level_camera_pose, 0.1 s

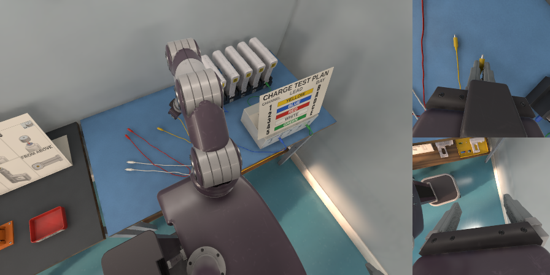R 399 480 -49, 16 90 41, 89 -30 33, 94. L -160 844 560, -34 92 22, 57 2 82, 10. Base. Head 63 63. Camera 932, 0 89 45, 100 0 0
R600620238516590541589470533094 L460711390466592522557502582010 B500500500 E500500

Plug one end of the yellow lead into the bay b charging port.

L473709392472593525571502571000
